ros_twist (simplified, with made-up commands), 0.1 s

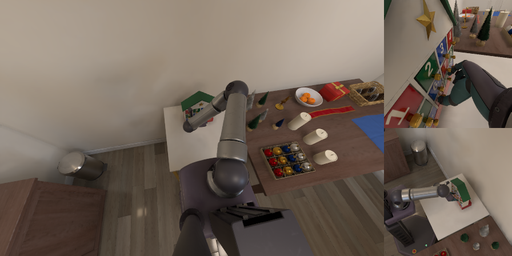R 554 -28 96, 64 0 -77, 0 -100 0, 44, tips 15 6 125, 15 86 125, 7 44 74, -10 40 66, -21 39 59. Base. Camera 8 141 935, 49 -9 -87, -19 -98 0

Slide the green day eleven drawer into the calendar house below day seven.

twist: {linear: {x: 0.000, y: 0.000, z: 0.000}, angular: {x: 0.00, y: 0.00, z: 0.00}}
gripper: {position: 0.044}
thumb: {thumb_x: 0.000, thumb_y: 0.000, thumb_z: 0.000}
index: {index_x: 0.000, index_y: 0.000, index_z: 0.000}
middle: {middle_x: 0.000, middle_y: 0.000, middle_z: 0.000}
ring: {ring_x: 0.000, ring_y: 0.000, ring_z: 0.000}
little: {little_x: 0.000, little_y: 0.000, little_z: 0.000}
cmd_vel: {linear: {x: 0.000, y: 0.000}, angular: {z: 0.00}}
